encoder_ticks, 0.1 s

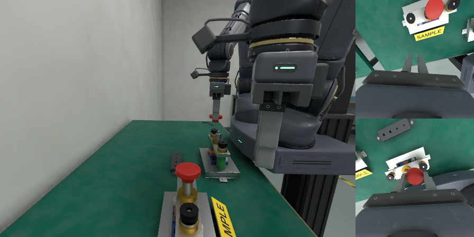R joints -67 37 -17 109 -3 52 69, 283 79 181, 0 -1 -100, -25 -97 1, 46. L joints 50 4 10 103 -18 61 -54, 302 487 217, 0 0 -100, -35 -94 0, 15. Torso joints 509. Base. Camera 413 696 314, 2 -97 -23, -100 -2 1
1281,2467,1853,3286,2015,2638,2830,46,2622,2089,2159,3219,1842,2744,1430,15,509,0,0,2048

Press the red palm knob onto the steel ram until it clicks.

1264,2515,1870,3237,2032,2642,2856,36,2622,2089,2160,3220,1842,2744,1430,15,509,0,0,2048
